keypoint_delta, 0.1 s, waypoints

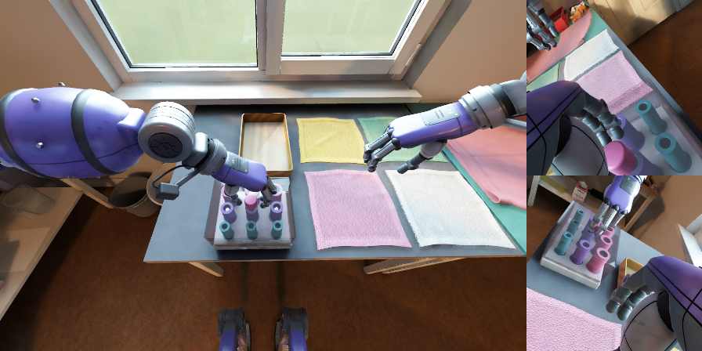R 265 295 230, 0 100 0, -98 0 20, 46, tips 15 17 125, 23 77 126, 6 77 125, -10 40 66. L -28 368 186, 3 100 -2, -100 3 -3, 41, tips 15 -18 124, 25 -74 126, 7 -74 125, -10 -42 59. Base. Head 0 55. Camera 493, 0 82 57, 100 0 0

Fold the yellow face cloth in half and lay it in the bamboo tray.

R501500501494500499503499499t500500500m500499500r500500500 L500476500490500500510500501t500504500i499494500m500494500r501502506 B500500500 E499500
